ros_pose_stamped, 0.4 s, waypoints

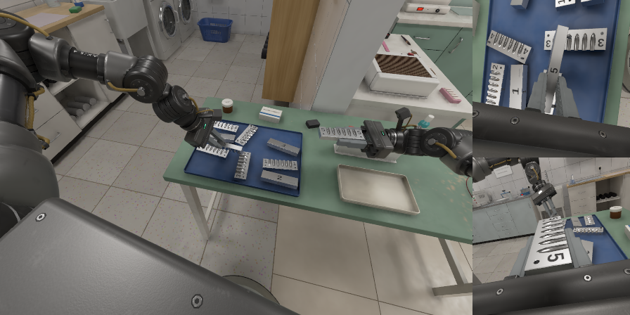R 615 -101 162, -26 97 0, 97 26 0, 40. L 511 250 96, 36 -38 -85, -93 -4 -37, 14. Camera 121 29 564, 58 24 -78, 38 -93 0
right_pose: {position: {x: 0.6149, y: -0.1007, z: 0.1620}, orientation: {x: -0.431, y: -0.562, z: -0.430, w: 0.561}}
right_gripper: {position: 0.0398}
left_pose: {position: {x: 0.5112, y: 0.2500, z: 0.0960}, orientation: {x: 0.669, y: -0.692, z: 0.271, w: 0.006}}
left_gripper: {position: 0.0143}

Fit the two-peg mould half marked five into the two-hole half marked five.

right_pose: {position: {x: 0.6147, y: -0.1010, z: 0.1624}, orientation: {x: -0.430, y: -0.562, z: -0.430, w: 0.561}}
right_gripper: {position: 0.0297}
left_pose: {position: {x: 0.4762, y: 0.2903, z: 0.0626}, orientation: {x: 0.671, y: -0.674, z: 0.308, w: -0.041}}
left_gripper: {position: 0.0000}
